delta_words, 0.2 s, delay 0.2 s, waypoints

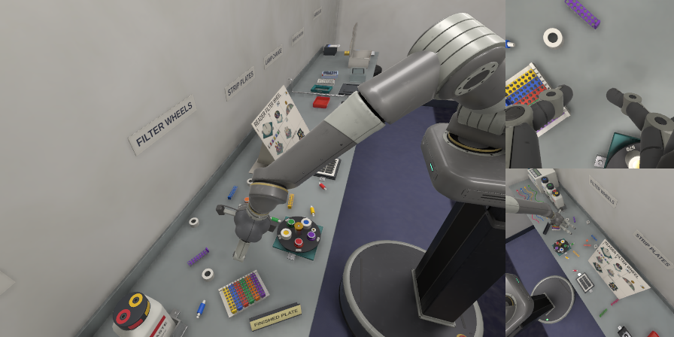R -98 652 451, -37 93 10, 20 -3 98, 45, tips 0 -35 176, 30 124 157, 0 33 178, -30 122 160. Camera 744, -6 62 78, 100 9 0

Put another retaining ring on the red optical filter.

R left 79 down 21 near 37 tipaway 2 cw 11 tipleft 7t500500500i500501500m500500500r500504497
